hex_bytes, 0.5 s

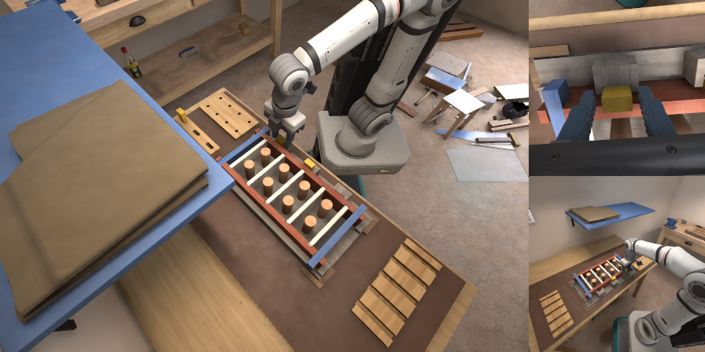R 48 581 457, -1 100 0, 69 0 -73, 44. Base. Camera 683, -1 87 49, 100 1 0

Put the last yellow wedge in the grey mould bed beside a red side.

6BE53667A8008008009A2800800800
